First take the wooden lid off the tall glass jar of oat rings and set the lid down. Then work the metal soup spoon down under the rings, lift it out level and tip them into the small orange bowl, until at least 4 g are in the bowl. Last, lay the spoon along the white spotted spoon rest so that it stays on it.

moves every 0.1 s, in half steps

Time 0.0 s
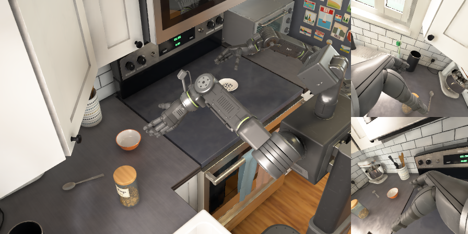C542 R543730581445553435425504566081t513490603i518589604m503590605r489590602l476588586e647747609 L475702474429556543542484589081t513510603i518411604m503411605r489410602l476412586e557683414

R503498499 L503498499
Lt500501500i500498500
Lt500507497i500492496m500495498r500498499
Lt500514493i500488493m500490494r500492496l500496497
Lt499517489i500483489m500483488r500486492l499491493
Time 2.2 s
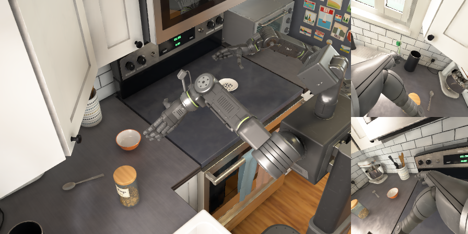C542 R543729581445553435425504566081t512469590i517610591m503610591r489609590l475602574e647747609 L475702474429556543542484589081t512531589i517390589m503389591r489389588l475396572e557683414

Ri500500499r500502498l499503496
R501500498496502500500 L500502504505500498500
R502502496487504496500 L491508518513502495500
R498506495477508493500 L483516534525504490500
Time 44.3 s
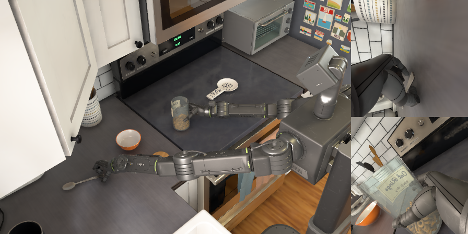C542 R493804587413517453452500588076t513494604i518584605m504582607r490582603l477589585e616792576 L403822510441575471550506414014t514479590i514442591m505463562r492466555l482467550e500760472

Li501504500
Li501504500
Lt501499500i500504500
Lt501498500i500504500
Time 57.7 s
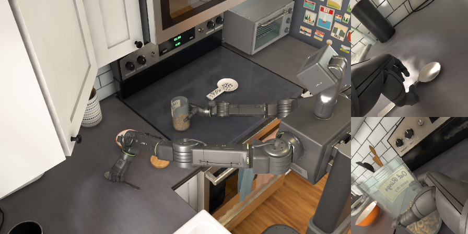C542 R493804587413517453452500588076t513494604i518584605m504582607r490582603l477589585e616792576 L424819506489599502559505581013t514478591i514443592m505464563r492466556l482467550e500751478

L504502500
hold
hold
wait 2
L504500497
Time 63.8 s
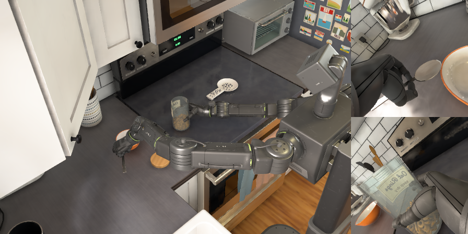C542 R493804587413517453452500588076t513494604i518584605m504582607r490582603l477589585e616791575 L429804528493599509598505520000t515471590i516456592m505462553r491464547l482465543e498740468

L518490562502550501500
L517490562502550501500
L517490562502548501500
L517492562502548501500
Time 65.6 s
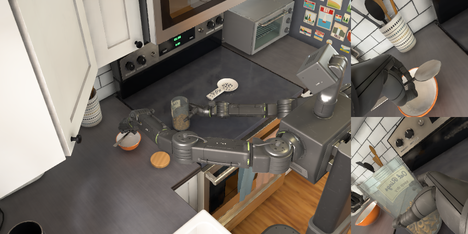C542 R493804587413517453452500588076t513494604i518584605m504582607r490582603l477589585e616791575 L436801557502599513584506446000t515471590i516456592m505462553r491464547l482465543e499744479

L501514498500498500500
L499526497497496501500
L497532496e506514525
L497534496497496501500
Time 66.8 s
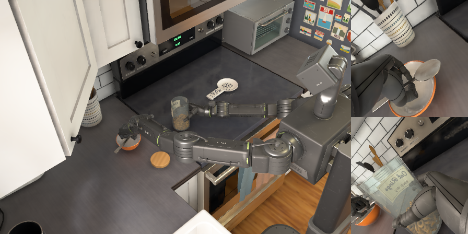C542 R493804587413517453452500588076t513494604i518584605m504582607r490582603l477589585e616792576 L434809557501599512585505447002t515473590i516454592m505462553r491464547l482465543e501748483

Lt500506500i499493500m500500502r500500501l500500501
Lt500507501i499490500m500501505r500501504
Lt500504501i499491500m500502506r500501503l500502504
Lt499500500m500501506r500501506l500501503
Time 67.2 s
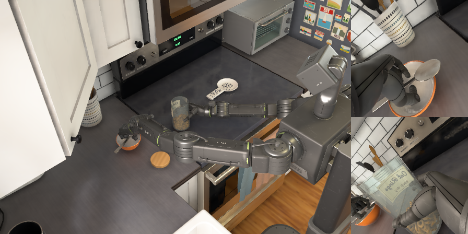C542 R493804587413517453452500588076t513494604i518584605m504582607r490582603l477589585e616792576 L434809557501599512585505448012t515479590i515445591m505464557r491465550l482466544e501748483

L505496498t499500500i499497500m500500505r500501504l501501505
L505488498r500501504
L504478497t500503500i500497500r500500502l501501502
L500464491t500502500i500498500l500500501
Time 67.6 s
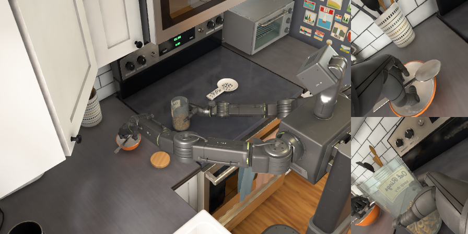C542 R493804587413517453452500588076t513494604i518584605m504582607r490582603l477589585e616792576 L434809557501599512585505448014t514479590i514442592m505464562r492466555l482467549e501748483

L493454483t500503500i500498500l500500501
L484446470t500503500i500497500l500500501
L477446460
L476452457t500503500i500497500
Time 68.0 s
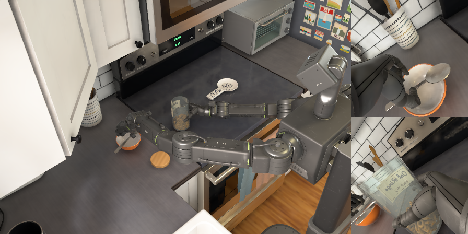C542 R493804587413517453452500588076t513494604i518584605m504582607r490582603l477589585e616792576 L432802553501599512585505448019t514483590i514438592m505464562r492466555l482467550e499745479

L480462464
L488476474t500501500
hold
L501492494
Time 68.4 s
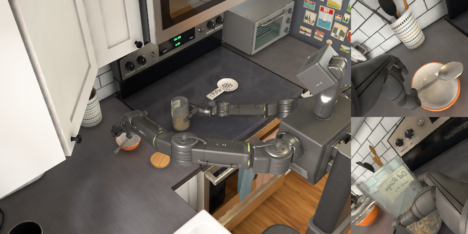C542 R493804587413517453452500588076t513494604i518584605m504582607r490582603l477589585e616792576 L429797548501599512585505447022t514484590i514437592m505464562r492466555l482467550e499743476

hold
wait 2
Li499500500
Lt500502503i499497504m500500504r500500501
Lt500508510i500489511m499497518r500502510l500501503
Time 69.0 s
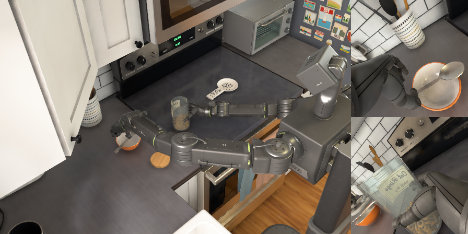C542 R493804587413517453452500588076t513494604i518584605m504582607r490582603l477589585e616792576 L428797548501599511585505448022t514484590i514437592m505464562r492466555l482467550e499743476

Lt500518513i502480512m498479536r499493532l501500521
Lt501522509i503479507m498459537r498463545l498480539
Lt500517504i504487502m499451524r498448535l493451533
Lt499509500m500470508r499456515l493447514
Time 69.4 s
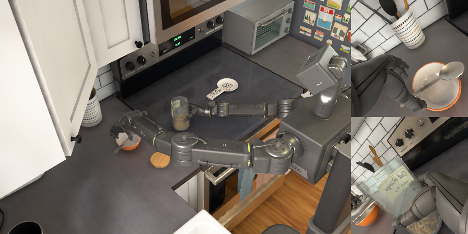C542 R493804587413517453452500588076t513494604i518584605m504582607r490582603l477589585e616792576 L428797548501599512585505448075t514507604i516412604m503428605r490437602l480449589e499743476

Lt498504499i502499500m500483500r500476501l497467499
Lr500488498l500488496
Ll501495498
Ll500497498
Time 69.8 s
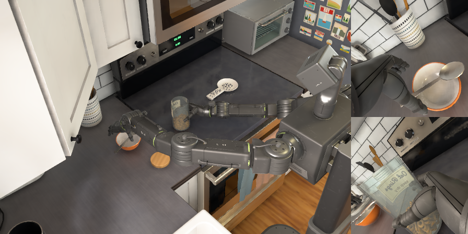C542 R493804587413517453452500588076t513494604i518584605m504582607r490582603l477589585e616792576 L428797548501599512585505447081t513510603i518411604m503411605r489411602l477415587e499743476

Ll500497498e504518502
Le504532500
Le503542504
Le504546506
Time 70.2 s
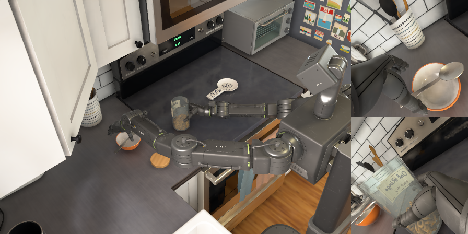C542 R493804587413517453452500588076t513494604i518584605m504582607r490582603l477589585e616792576 L429797549501599512585505447081t512511603i518411604m503411605r489410602l477412586e499746476

Ll500501501e507550508
Le511552510
Ll500499500e511550514
Ll500499500e514548518
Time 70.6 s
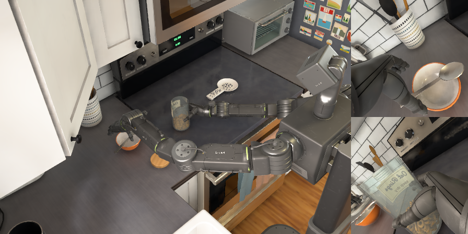C542 R493804587413517453452500588076t513494604i518584605m504582607r490582603l477589585e616792576 L428797548501599512585505447081t512511603i518411604m503411605r489410602l476413586e500754476

Le514546522
Le516544526
L504498500e521544530
Le521538530
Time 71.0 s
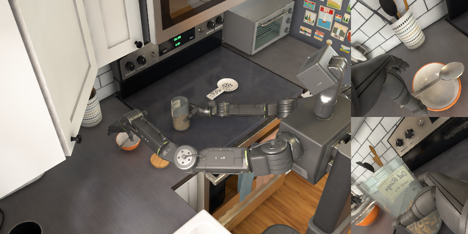C542 R493804587413517453452500588076t513494604i518584605m504582607r490582603l477589585e616792576 L428797548501599512585505447081t512511603i518411604m503411605r489410602l476412586e502761479

hold
hold
hold
L504498497
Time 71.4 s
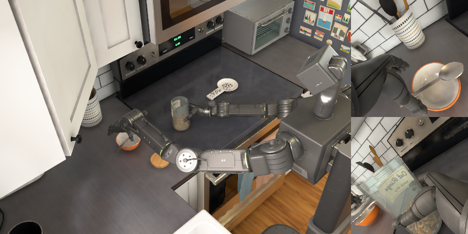C542 R493804587413517453452500588076t513494604i518584605m504582607r490582603l477589585e616792576 L428797548501599512585505448081t512511603i518411604m503411605r489410602l476412586e503764481

hold
hold
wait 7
L504498495503500508500t500491501i500507501m500504500r500504500l500502501
L507498490508500515500t500485501i500512501m500510500r500509500l500506504
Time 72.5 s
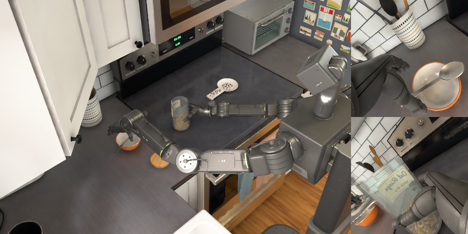C542 R493804587413517453452500588076t513494604i518584605m504582607r490582603l477589585e616792576 L428797548500599512585507448080t512506604i518415605m503413605r490412602l476413586e503764480

L510500480514498527500t500484501i500514500m500513500r500512500l500508504
L511502472519498534500t500486500i500512500m500513500r500512500
L513502469523500540500t500487500i500513500m500513500r500512500l501506503
L514502467525500544500t500494500i500508500m500512500r500512500l501509502
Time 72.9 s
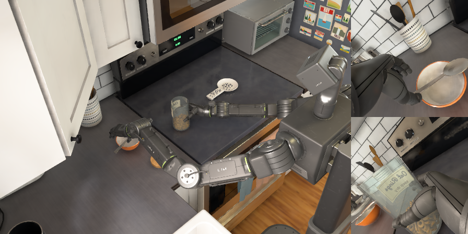C542 R493804587413517453452500588076t513494604i518584605m504582607r490582603l477589585e616792576 L429797544482596521582526450045t512488604i518432605m503430605r490428602l477422590e504772469

L516502468525500545500t500496500i500505500m500507500r500511500l500510502
L516504468526500546500t500497500i500504500m500505500r500505500
L516504468526502546500t500499500i500501500m500499500r500504500l500507500
L515504469526502546500t501494500i500503500m500501500
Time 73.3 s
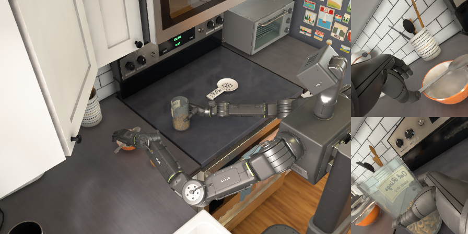C542 R493804587413517453452500588076t513494604i518584605m504582607r490582603l477589585e616792576 L430798540460586533573551455038t512486604i518436605m503435605r490436602l477433592e509780456

L514506471525502545500t500501500i500500501l500503500
L510508474525500545500t500497500i500502500m500502500l500501500
L507512477524500543500t500501500i500501500
L503516479521500539500t500497500i500503499
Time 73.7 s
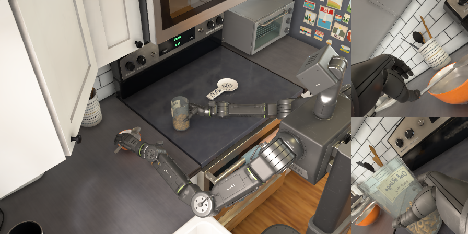C542 R493804587413517453452500588076t513494604i518584605m504582607r490582603l477589585e616792576 L430798537444571542560570461034t513484604i518438605m503436605r490437602l477435592e517790452

L498520486515498528500t500501500i500499500m500501500
L493524492i500499500
L488526501t500501500
L485530508
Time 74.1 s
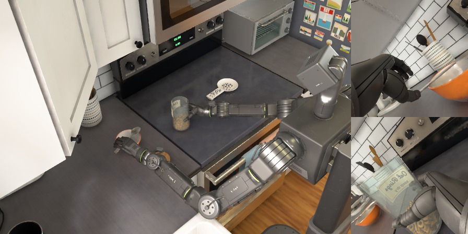C542 R493804587413517453452500588076t513494604i518584605m504582607r490582603l477589585e616792576 L429802536436562546552579467034t513484604i518437605m503437605r490437602l477435592e523798456

L483530512
L482530514
L485524513
L488520510
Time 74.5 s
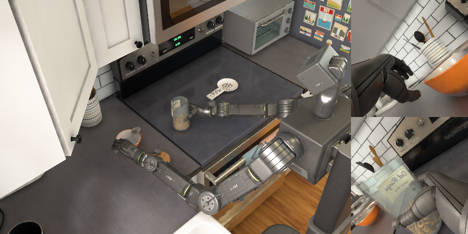C542 R493804587413517453452500588076t513494604i518584605m504582607r490582603l477589585e616792576 L426806538436561546552579467034t513484604i518437605m503437605r490437602l477435592e523798461

hold
L498506504
hold
hold
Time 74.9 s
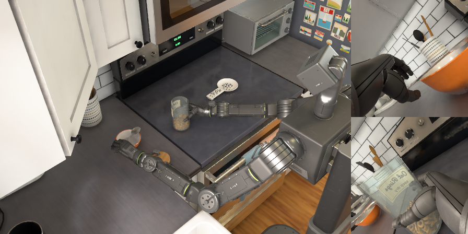C542 R493804587413517453452500588076t513494604i518584605m504582607r490582603l477589585e616792576 L425808538436561546552579467034t513484604i518437605m503437605r490437602l477435592e523798464

hold
Lt500498500i500503500m500502500r500503500l500502500
Lt500496500i500505500m500504500r500505500l500505500
Lt500496500m500504500r500505500
Lt500496500i500505500m500504500r500505500l500505500
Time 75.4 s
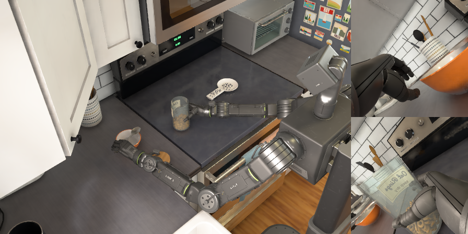C542 R493804587413517453452500588076t513494604i518584605m504582607r490582603l477589585e616792576 L425808538436561546552579467027t513481604i518442605m503441605r490442602l477439592e523798464

Lt500496500i500505500m500504500r500505500l500505500
Lt500496500i500505500m500504500r500505500l500505500
Lt500496500i500505500m500504500r500505500l500505500
Lt500496500i500505500m500504500r500505500l500505500
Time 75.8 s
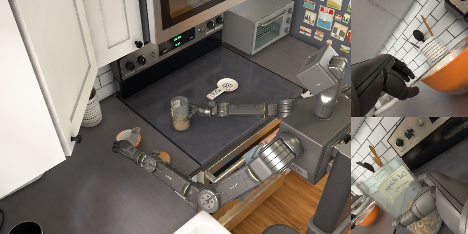C542 R493804587413517453452500588076t513494604i518584605m504582607r490582603l477589585e616792576 L425808538436561546552579467017t513476604i518448605m503446605r490448602l477446592e523798464

Lt500496500i500505500m500504500r500505500l500505500
Lt500496500i500505500m500505500r500505500l500505500
Lt500496500i500505500m500505500r500505500l500506500
Lt500496500i500506500m500505500r500505500l500506500
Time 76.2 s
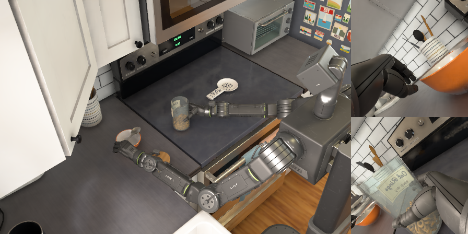C542 R493804587413517453452500588076t513494604i518584605m504582607r490582603l477589585e616792576 L425808538436561546552579467008t513472604i518453606m503451605r490453602l476451592e523798464

Lt500496500i500501500m500505500r500505500l500505500
Lt499500500m500505500r500503500
Lt500499500i500501499m500503500r500502500
Lt501487496i499510497m500502499r500504500l501503500
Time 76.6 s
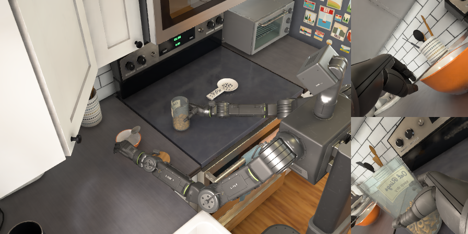C542 R493804587413517453452500588076t513494604i518584605m504582607r490582603l477589585e616792576 L425808538436561546552579467005t513472605i518453606m503455606r489458602l476456592e523798464

Lt503476490i499516494m500504497
Lt504470484i498519491m501507495r501505498
Lt503474486i497520490r501506497
Li494521491m501507497r502508496l500502500
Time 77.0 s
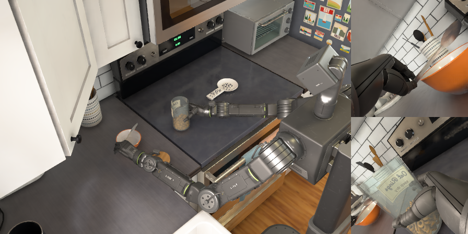C542 R493804587413517453452500588076t513494604i518584605m504582607r490582603l477589585e616792576 L425808538436561546552579467000t515465603i518454606m504457604r489460603l477459592e523798464

Lt501476487i496522490m500506497
Lt501476488i498523489
hold
Lr501503498
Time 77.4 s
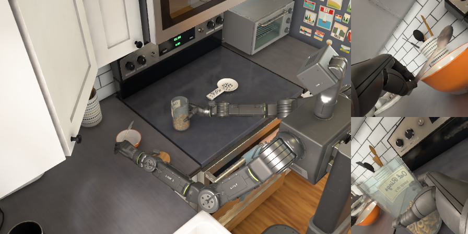C542 R493804587413517453452500588076t513494604i518584605m504582607r490582603l477589585e616792576 L425808538436561546552579467000t515466603i517455606m504458604r490462602l477460592e523798464

hold
R503496499 L503496499
R503484499 L503488499
R503468499 L503478499
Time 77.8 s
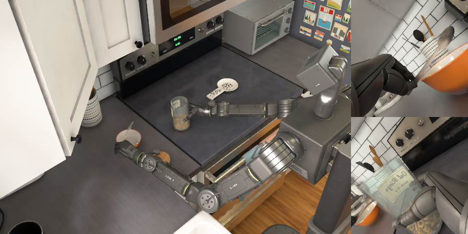C542 R493804587413518453452500588076t513494604i517584605m503582607r490582603l477589585e616792576 L425807538436561546552579467000t515466603i517455606m504458604r490462602l477460592e523798464

R504444500 L504464500
R504426500 L506450501499502502500
R504418506 L511442505500502509500t500475487m500504498r500503498
R504420515503502499500 L514438509501504516500
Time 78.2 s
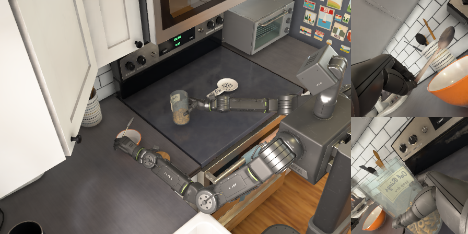C542 R493793588413518453453500588076t513494604i517584605m503582607r490582603l477589585e617789580 L425800539435560546550580466000t514466603i517455606m503457604r490461602l477460592e521796461

R502432528512508493500 L520438514502508528500
R502446541524514487500 L523438518503510535500
R501460552533518483500 L526438519504512542500
R499468562536522480500e481458520 L528438520505512545500t499476488
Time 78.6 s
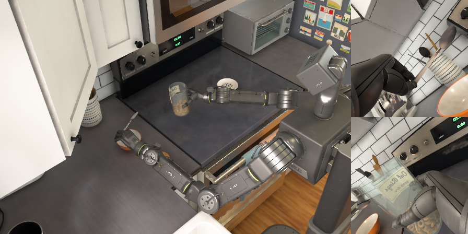C542 R492786594412528462458492591076t513494604i517584605m503582607r490582603l477589585e616784584 L428791542428548550533588465000t514466603i517455606m503457604r489461602l477460592e523798462

R498474568539522479500 L530440521504512546500
R497478570539524479500 L530440521504512546500
R498480568539524479500 L529438523504512546500
R496480563537524478500 L529438523504512546500
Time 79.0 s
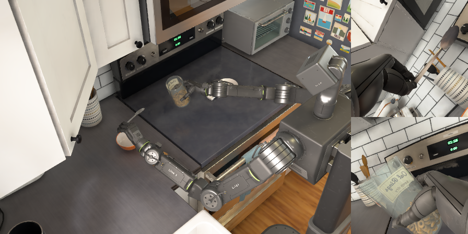C542 R491784605412544480468478592076t513494604i517584605m503582607r490582604l477589585e613778586 L431781545422528555509593465000t514466604i517455606m503457604r489460602l477460592e526801467

R493480555537524478500 L527438522504512546500
R491480545538524476500 L527438522504512546500e500492545
R490480533540520477500 L526438524504512546500e496488545
R490480524541516475500 L527440522502512546500e491484540
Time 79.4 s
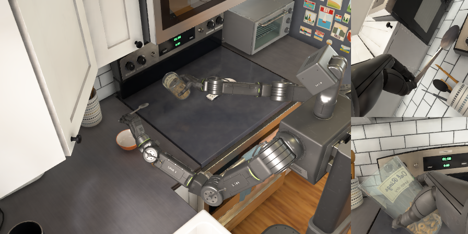C542 R489782613417556500475462589076t513494604i517584605m503582607r490582604l477589585e608772585 L435772549421508561484593466000t513466604i517455606m503457604r489460602l477460592e526800473

R489480514540510473500 L523448520503510539500
R486480506539506470500 L520456514502508532500
R484480497538502467500 L515470510
R483482489538502467500e461452483 L509482504501504512500
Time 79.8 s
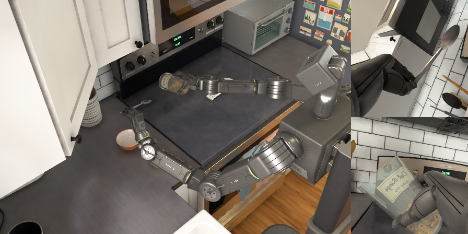C542 R487780615427567516471449581076t513494604i517583605m503582607r490582604l477589585e603767584 L437765552423495564468589468000t513466604i517455606m503457604r489460602l477460592e525798477

R482480482538500467500e460450481
R482480478538500467500e460446478 L504494500
R482480473538500467500e457444474
R481482471538500467500t499545498i499480502e456446467
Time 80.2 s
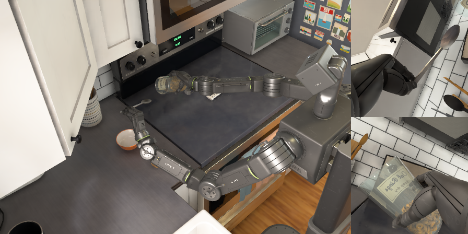C542 R484778612439573530461439569076t513494604i517583605m503582607r490582604l477589585e597759581 L437765552424494564466589468000t513466604i517455606m503457604r489460602l477460592e525798477

R481482471540502468500e454454458 Lt499476487i498522489r501505497
R481482471537500469500e454462453
R484484474534500472500
R488486479527500477500
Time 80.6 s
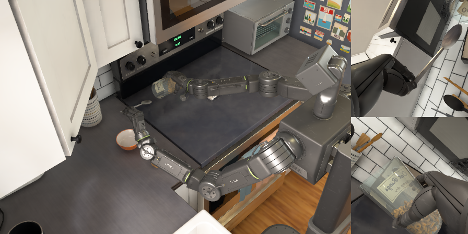C542 R480776608451575544451434557076t513494604i517584605m503582607r489582604l477589585e591753575 L437765552424494564466589468000t513466603i518455606m503457604r489460602l477460592e525798477

R495488487
R500492491
R503494495504500497500
hold
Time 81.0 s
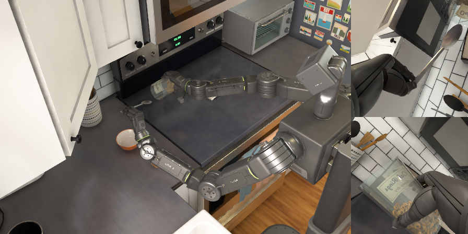C542 R479775607454575548448433553076t513494604i517584605m503582607r489582604l477589585e589752572 L437765552424494564466589468000t513466603i518455606m503457604r489460602l477460592e525798477

hold
Lt498476488r502507497
R507498499
hold
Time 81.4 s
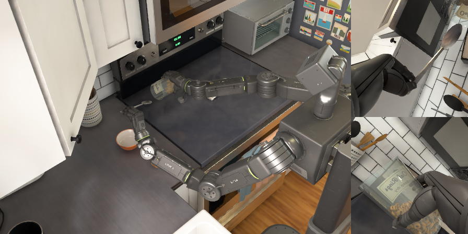C542 R479775607454574549448433553076t513494604i517584605m503582607r489582604l477589585e588752572 L437765552424494564466589468000t513466603i518456606m503457604r488460602l477460592e525798477

hold
hold
Lm501504498r503508496
hold
R505496498501500498500 L510496507
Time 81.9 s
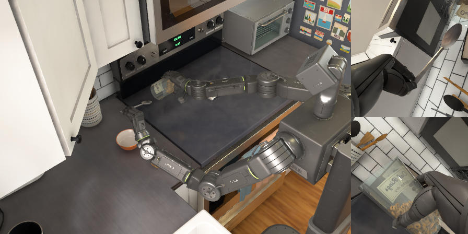C542 R480775607454575549448433553076t513494604i517584605m503582607r489582604l477589585e589752572 L437765552424494564466589468000t513467604i518456606m504457604r489460603l477460592e525798477

R505496498499500497500 L520496519497498501500
R505496498498500495500 L536494535495496502500
R505494498496500494500 L551492551492494503500
R504494500495500493500 L561492561489494504500
